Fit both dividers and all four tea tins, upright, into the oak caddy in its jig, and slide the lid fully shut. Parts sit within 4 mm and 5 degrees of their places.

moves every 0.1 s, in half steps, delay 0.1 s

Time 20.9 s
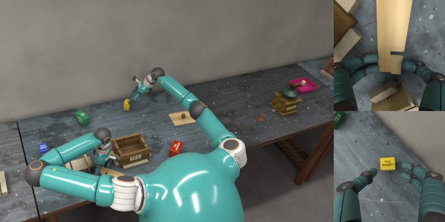C540 R487789607447584510519500598049t500466646i512532647m488532647e570751549 L465806490500600500471500404040t500531629i512474631m488474631e417746433

L500482500
L499476502t500496499i500503499m500503499
L500470500
L500456500
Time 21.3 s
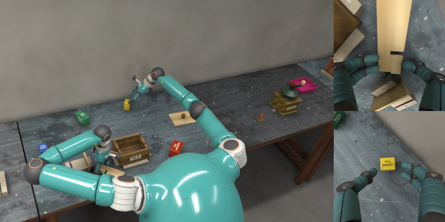C540 R487789607447584510519500598049t500466646i512532647m488532647e570751549 L465802490500600500471500404040t500531630i512474631m488474631e416744433

L500444500500498500500
L499438502
L499440502
L500452500
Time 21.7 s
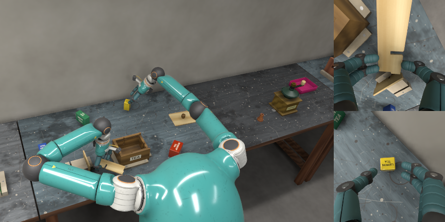C540 R487789607447584510519500598049t500466646i512532647m488532647e570751549 L465790490500600500472500404040t500530630i512474631m488474631e416738433

L500468500
L500484500
hold
hold
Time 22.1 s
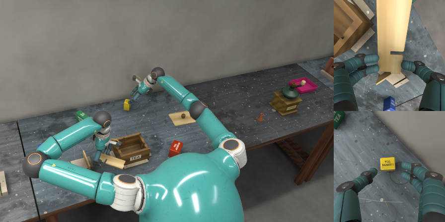C540 R487789607447584510519500598049t500466646i512532647m488532647e570751549 L465783490500600500472500404040t500530630i512474631m488474631e417735433

hold
R506494493498504501500t500509500i500492500m500492500 L506498508498496501500
R514486487493512504500t500512500i500488500m500488500 L515494519495488503500
R528476477486520506500t500512500i500488500m500488500 L528488533491480502500
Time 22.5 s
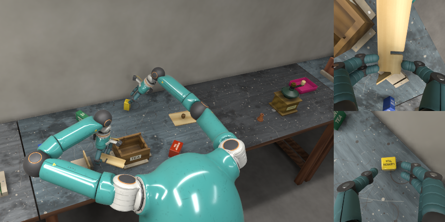C540 R488788605447584510521501598042t500470646i512530647m488530647e571751549 L465782491499600499474499403040t500530630i512474631m488474631e417735435

R539466466480528511500t500503499i500497499m500497499 L536484546487470502500e528494581
R551454455473538513500t500512496i500491497m500491497 L546478557482462503500e539478593
R559448449469542514500t500503499i500498499m500498499 L552474563481458501500e549464594
R562446445466544515500t500512496i500491498m500491498 L552476565482456499500e554454585
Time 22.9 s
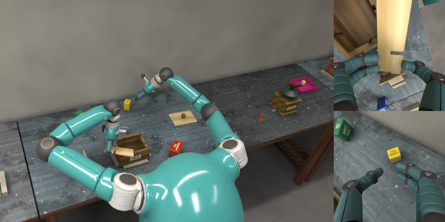C540 R497779597443581510543519588021t500482644i512519645m488519645e586755552 L474778501500599488497488401040t500530630i512474631m488474631e423734451

R561446443464544515500t500517493i500486496m500486496 L550476565482456499500e558464580
R561444443463542514500t500498501i500501501m500501501 L552474565482456497500e560478574
R560444445462542516500t500503500i500497500m500497500 L552474565483458495500e560472564
R560444445462542516500t500488505i500508503m500508503 L549474567483456493500e559476555
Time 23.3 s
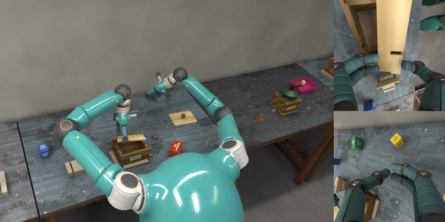C540 R510767585438578510564544563004t500491641i512512644m488512644e603758553 L486772515508596474528473408040t500530630i512474631m488474631e435726469

R561446443463542514500t500492503 L549476567484456491500e559488553
R560444445463540514500 L550476565484456489500
R560446445460540515500i500502501m500502501 L550476565484456489500
R560444445458538515500 L550474565487456488500
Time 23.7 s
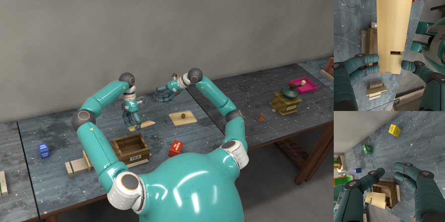C540 R523756573433573510573564526019t500482645i512518646m488517646e617758551 L497767529525591467553459426040t500530630i512474631m488474631e448723480

R558446446458536515500 L550474565489456486500
R552452453463534512500 L550474563490456485500
R543460459470528510500 L549476560490456485500
R531472472477518508500 L544478557492460485500
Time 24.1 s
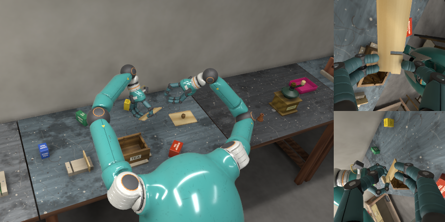C540 R535745562428569509568572488020t500481645i512518646m488518646e629756548 L509761542545584469568446451040t500530630i512474631m488474631e461724489

R520482483484512504500 L539480551494466486500
R509492492493506502500 L529486536497476491500
L517492522500484494500
R500500500 L507496511
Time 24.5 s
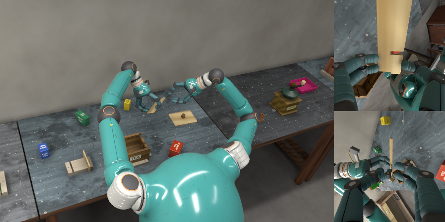C540 R538741559427567509564573476020t500481645i512518646m488518646e634754546 L516757552558578476572438470040t500530630i512474631m488474631e471725493

L501500504501498498500
hold
L500500500
hold
R493506502
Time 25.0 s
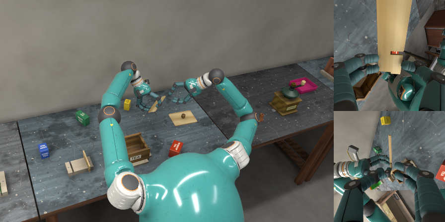C540 R538741559427567509564573476020t500481645i512518646m488518646e634754546 L517757553559578478572437471040t500530630i512474631m488474631e471725493

R487514502
R480520503
R476524503501498498500
R476524505
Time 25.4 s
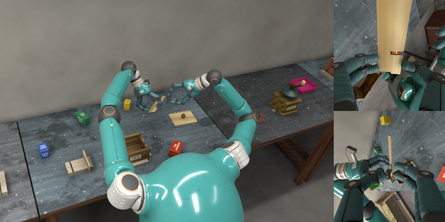C540 R536744559427568509564573476020t500481645i512518646m488518646e632755547 L517757553559578478572437471040t500530630i512474631m488474631e471725493

R476526505
R476526505501500498500
R476526503
R476524505
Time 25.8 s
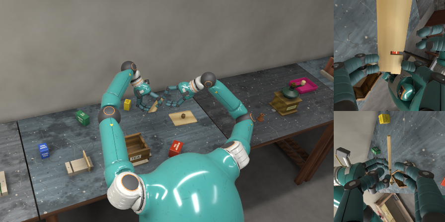C540 R531749560428568508565572477020t500481645i512518646m488518646e629758548 L517757553559578478572437471040t500530630i512474631m488474631e471725493

R478524504e479518502
R480520504
R484516504501500498500
R491510502
